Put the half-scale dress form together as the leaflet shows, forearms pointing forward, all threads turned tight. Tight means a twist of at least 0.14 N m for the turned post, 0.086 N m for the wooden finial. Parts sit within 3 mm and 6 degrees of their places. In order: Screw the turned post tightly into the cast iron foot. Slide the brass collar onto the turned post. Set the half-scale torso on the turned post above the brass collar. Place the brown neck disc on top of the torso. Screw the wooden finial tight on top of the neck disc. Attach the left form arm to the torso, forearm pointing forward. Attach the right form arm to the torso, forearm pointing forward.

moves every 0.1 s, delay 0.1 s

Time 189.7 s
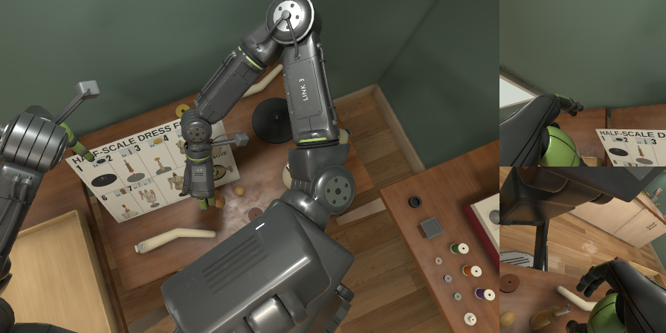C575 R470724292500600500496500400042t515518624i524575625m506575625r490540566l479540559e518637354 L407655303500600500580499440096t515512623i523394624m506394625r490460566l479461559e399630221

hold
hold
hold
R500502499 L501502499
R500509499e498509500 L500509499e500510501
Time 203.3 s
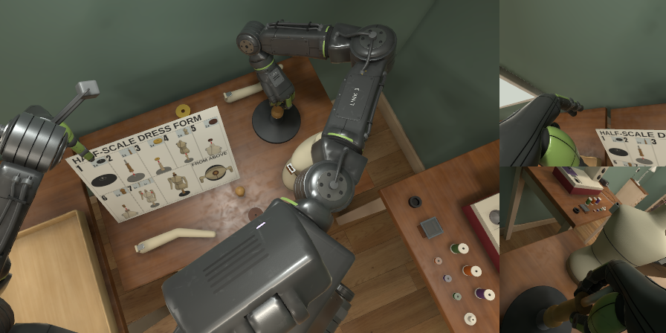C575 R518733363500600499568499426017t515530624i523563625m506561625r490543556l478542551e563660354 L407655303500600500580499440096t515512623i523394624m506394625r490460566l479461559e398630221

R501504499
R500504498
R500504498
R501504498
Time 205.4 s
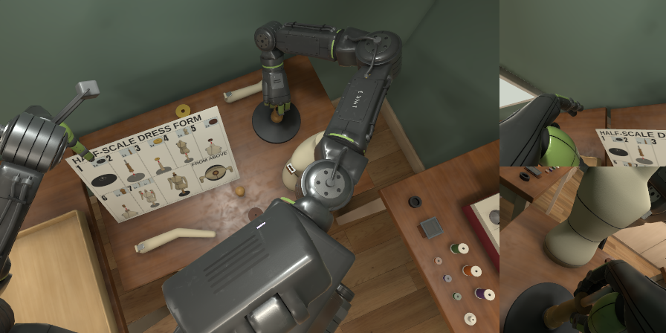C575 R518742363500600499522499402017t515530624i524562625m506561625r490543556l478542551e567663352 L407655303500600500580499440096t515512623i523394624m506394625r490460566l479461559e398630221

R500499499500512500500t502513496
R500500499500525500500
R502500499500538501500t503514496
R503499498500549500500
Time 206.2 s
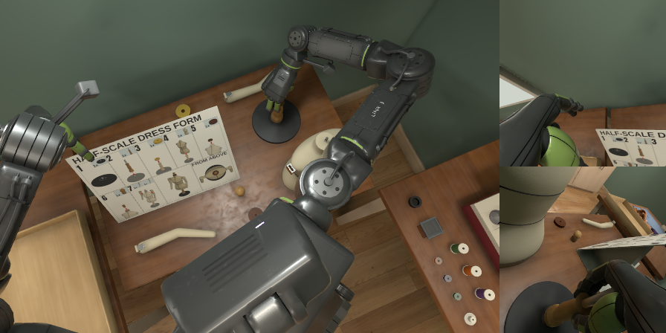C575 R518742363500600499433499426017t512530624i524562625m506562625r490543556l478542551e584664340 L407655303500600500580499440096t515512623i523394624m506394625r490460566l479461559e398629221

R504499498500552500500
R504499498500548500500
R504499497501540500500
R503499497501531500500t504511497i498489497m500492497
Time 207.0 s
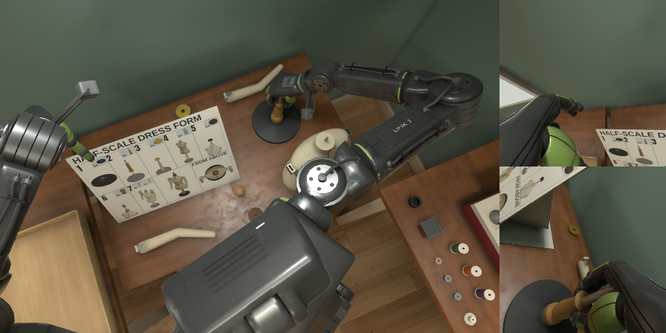C575 R518742363500600500406500535017t516532624i524565626m506563626r490543556l478542551e599656324 L407655303501600500580499440096t515512623i523394624m506394625r490460566l479461559e398630221

R502499496500525499500t502509497i498489497
R501498497500511499500t501504499i499495499m500497499
R500497498501488499500t500499500i500501500m500501500
R499497498501477499500t500497500i500502500m500503500
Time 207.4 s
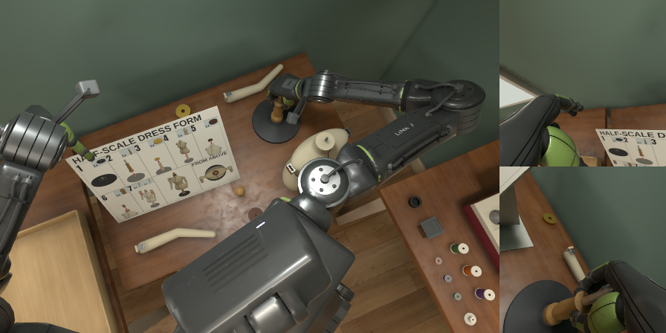C575 R518742363500600500419500559017t516532624i524565626m506563626r490543556l478542551e600659321 L408655303500600500580499440096t515512623i523394624m506394625r490460566l479461559e398630221

R499498498500476499500t499495500i500504500m500504500
R499499498500478500500t499494500i500504499m500506499r500498502l500499501
R499499499500479500500r500498506l500500503
R499498499500479500500i500500499m500502500r500500505l500499504
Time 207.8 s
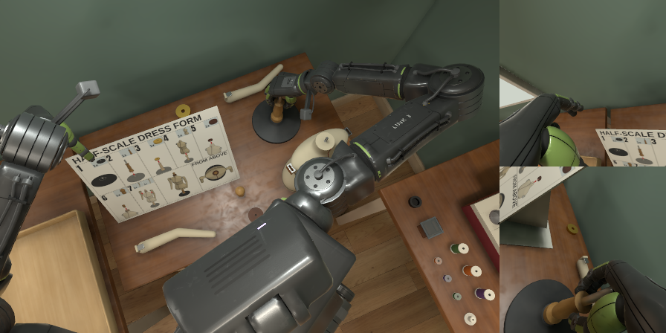C575 R518742363500600501404500530027t516527624i524569626m506568626r490542556l478542551e597652326 L407655303500600500580499440096t515512623i523394624m506394625r490460566l479461559e398630221

R500499498500475500500t499499500i500499500r500499503l501497504
R500499498500465500500m500499500r500500502l501498505
R499499498500457500500r500500502
R499498499500450500500r500500502
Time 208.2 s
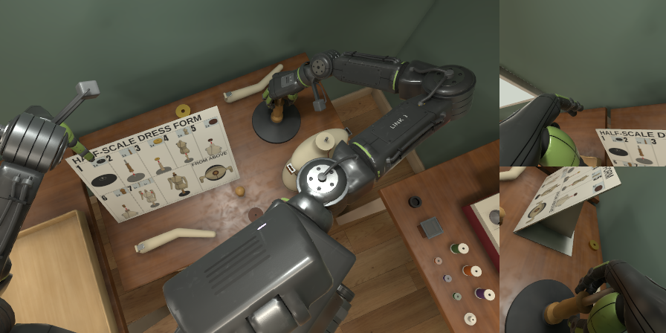C575 R518742363500600501401500489031t515524624i524570625m506570625r490541562l479539557e595658329 L408655303500600500580499440096t515512623i523394624m506394625r490460566l479461559e398630221

R499499499499446500500r500500502l500500501
R499499499499444500500r500500502l500500501
R500499498500443500500 L500499498
R501499498500443499500r500499501
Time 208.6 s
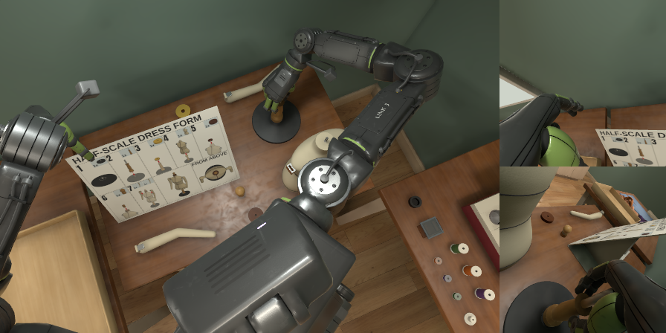C575 R518742363499600500438499422030t515524624i524570625m506570625r490541564l479539559e583662342 L407655303500600500580499440096t515512623i523394624m506394625r490460566l479461559e398630221

R501499498500442499500t500504500i500497500m500497500r500499501
R501499498501443499500t500505500i500495500m500495500
R501499498501444499500t500505500m500495500e472502515
R500499499500452499500t499500500i500495500m500495500
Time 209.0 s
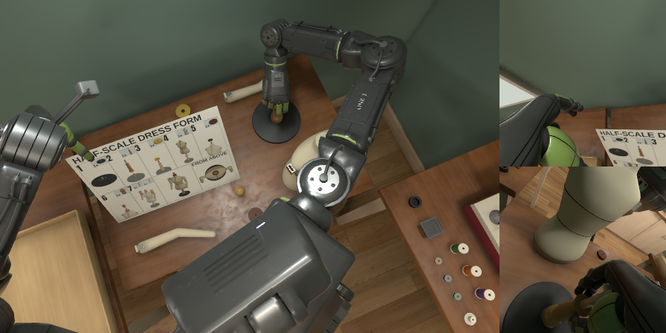C575 R518741363499600499519499402025t515527625i524567625m506567625r490540566l479539560e568665351 L407655303500600500580499440096t515512623i523394624m506394625r490460566l479461559e398630221

R500499499500465499500t500499500i500495500m500496500
R501500498501489499500t500504499i499499500m500499500
R501500499501514500500t501511498i499498499m500498499r500501498l500500498
R501500499501536500500t501516496i499496498m500496497r500500497l501500497
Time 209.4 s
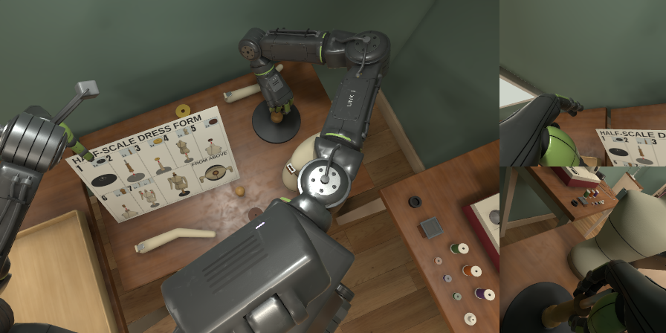C575 R518741363500600498563499422021t515526625i524563626m506562625r490540566l479539560e562665354 L407655303500600500580499440096t515512623i523394624m506394625r490460566l479461559e398630221

R501499499501550500500i499494498m500495497
R501499498500556500500t503515496i499493498m500494498r500500497l501501497
R502498498500557500500t503514496r500500497
R502498498501558500500l500500498
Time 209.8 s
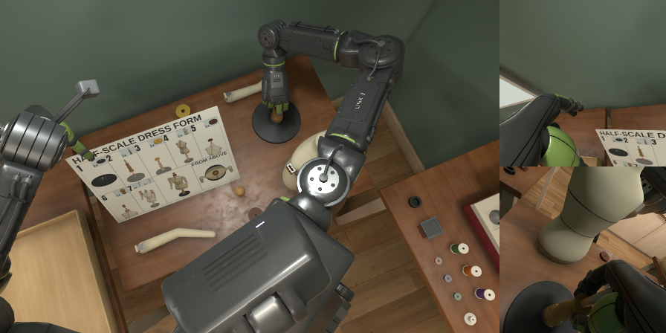C575 R518742363499600499502499400018t514530624i524563625m507562624r491540562l479539556e570665350 L407655304500600499580499440096t515512623i523394624m506394625r490460566l479461559e398630221

R501498498501558500500t504514496r499500497l500500498
R502498498500558501500e537493469 Le501500502
R502498498500557501500m499493497r500501497l500501498
R501498498501554500500
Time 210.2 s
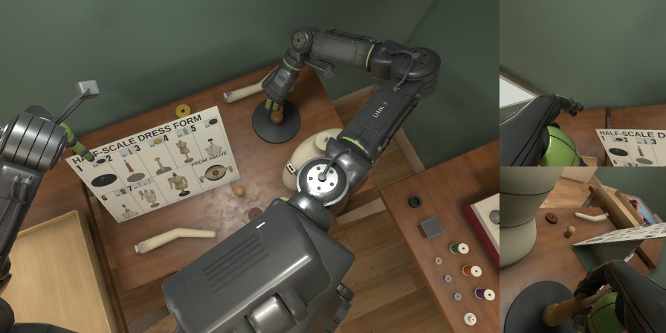C575 R518742363500600500426500433018t513530624i524563625m507562625r490540559l479540554e586661339 L407655303500600500580499440096t515512623i523394624m506394625r490460566l479461559e398630221

R501498498501549500500
R501498498501543501500t505513496r500501499l500501499
R501498498501532501500
R501498498500523500500
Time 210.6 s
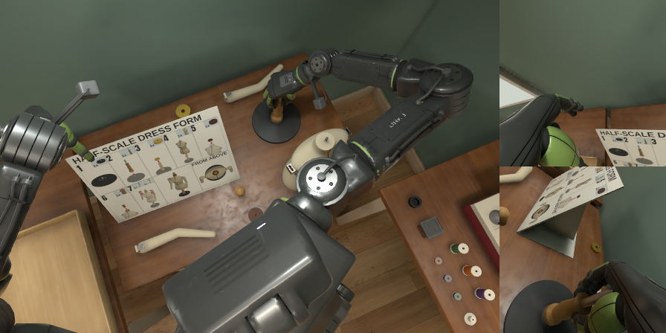C575 R518742363500600501400500500017t514530624i524563625m506562625r490541557l479541552e595656328 L407655303500600500580499440096t515512623i523394624m506394625r490460566l479461559e398630221

R501498498500519500500t503513497i499492498r499501499
R501498498501518500500
R501497497501518500500e500492498
R500498497500519501500e506505493
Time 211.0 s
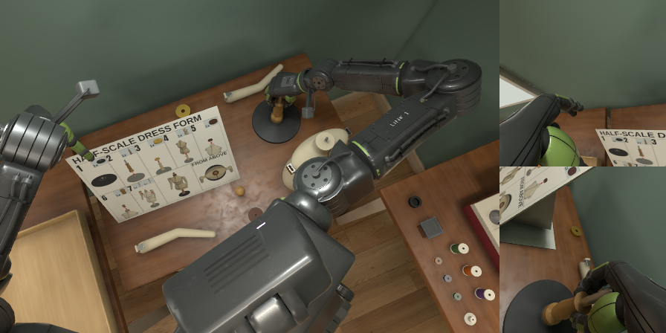C575 R518742363501600501405500531017t515531624i524564625m506562625r490542556l478542551e595650327 L407655303500600500580499440096t515512623i523394624m506394625r490460566l479461559e398630221

R500498497500522501500
R500498497501524500500t502511497m500494498r500501500
R500498498501510500500t501505499i499496499m500497499
R500498498500489500500t500499500i500501500m500501500r500499500
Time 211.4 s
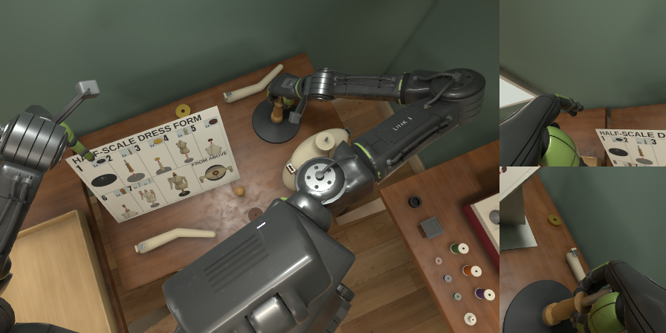C575 R518742363501600501419500559017t515531624i524564625m506562625r490542556l478542551e599655324 L407655303500600500580499440096t515512623i523394624m506394625r490460566l479461559e398630221

R500498498500479500500t500497500i500503500m500502500r500499500e490479511
R499498498500479500500t500495500i500504500m500504500
R499499499500481500500t500495500i500504500m500505500r500499502l500499502e492493509
R500499499500482500500i499502500m500505500r500499506l500499503
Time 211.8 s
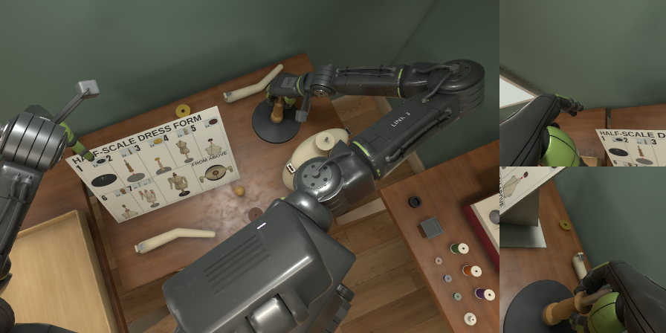C575 R518742363500600500408500539023t515528624i524567626m506565625r490542556l478542551e595648327 L407655303500600500580499440096t515512623i523394624m506394625r490460566l479461559e398630221

R500498498500482500500m501503500l500499503
R500498498500482500500m501501500l501498503
R499499498500479500500r500500502l501498503
R499499499500469500500r500500502l501499503
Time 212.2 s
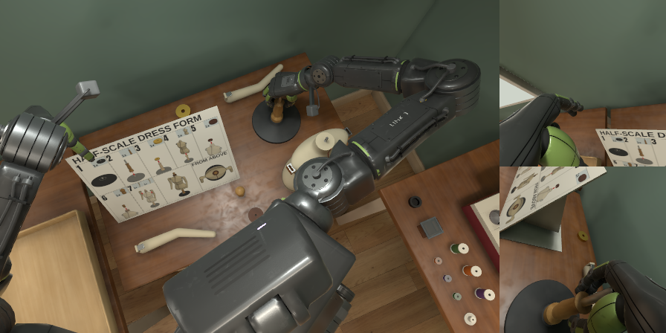C575 R518742363500600500401500514030t515525624i524570626m506570625r490541562l478540555e595652328 L408655303500600500580499440096t515512623i523394624m506394625r490460566l479461559e398630221

R499499499500458500500r500500502
R500499499500450500500r500500502l500500502
R500499498500445500500r500500502
R500499498500443500500
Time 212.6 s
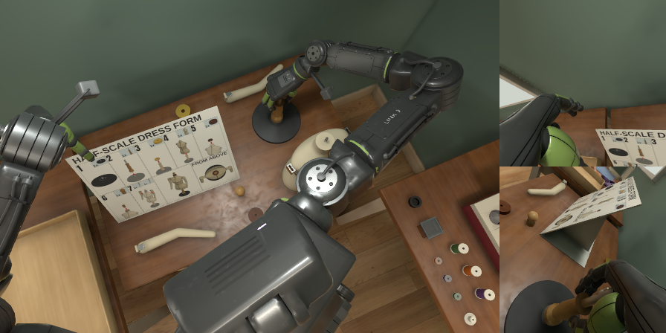C575 R518742363500600501410500456030t515525624i524570626m507570625r490541565l479539558e590659335 L407655303500600500580499440096t515512623i523394624m506394625r490460566l479461559e398630221

R500499498500443500500
R500499498500443499500
R500499498500443499500t500502500i500496500m500497500
R501499499500442499500t500505500i500494500m500495500e465507521
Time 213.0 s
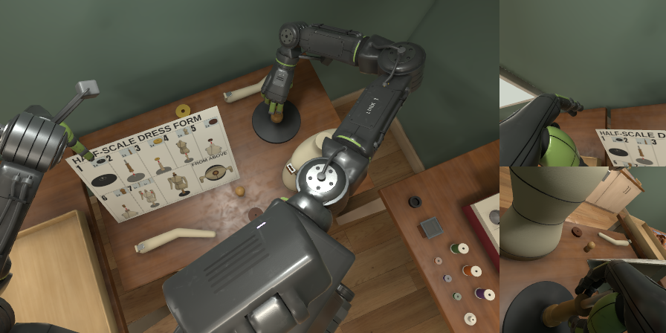C575 R518742363498600500474499404030t515525624i524570626m507570625r490541566l478539559e576664347 L407655303500600500580499440096t515512623i523394624m506394625r490460566l479461559e398630221

R501500499500443499500i500494500m500495500
R500499499501451499500t499500500i500494500m500495500
R501499498501464499500t500502499i500498499m500499499
R501499498501487499500t500508498i500496499m500498499r500500499
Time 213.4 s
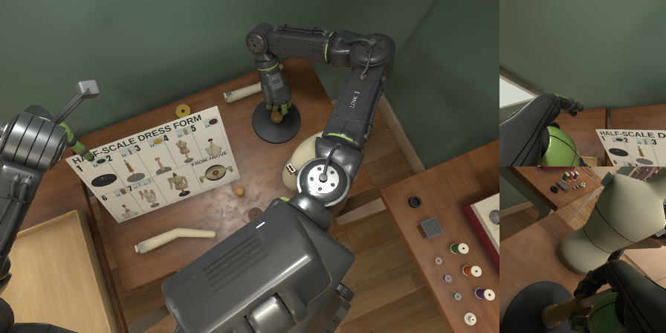C575 R518742363499600498552499415022t516527625i524564626m507564625r490541566l478539559e564666353 L407655303500600500580499440096t515512623i523394624m506394625r490460566l479461559e398629221

R501499499501512499500t501513497i499495498m499496498r500500497l501501497
R501499499500533500500t501513496
R501499498500548500500t502514496i499494498r500500497
R501499498501556500500m500496498r500500497l501500498
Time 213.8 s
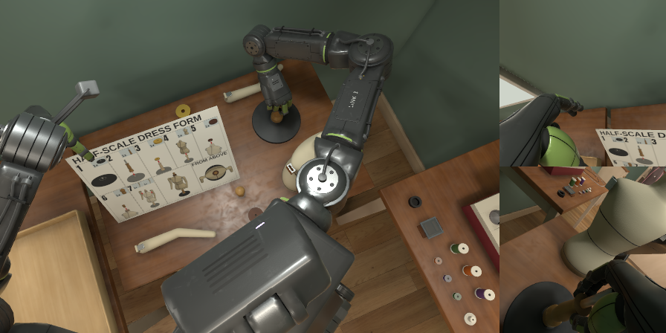C575 R518742363499600499544499410019t514529624i524562625m506563624r490541563l479539557e565666353 L407655303500600500580499440096t515512623i523394624m506394625r490460566l479461559e398629221

R501498498501558500500t503513497l500500498
R502498498501558500500r500500497l500500498
R502498498500558501500l500500498
R501498498500558501500t504513497r500501497l500501498e536489470 Le501500502
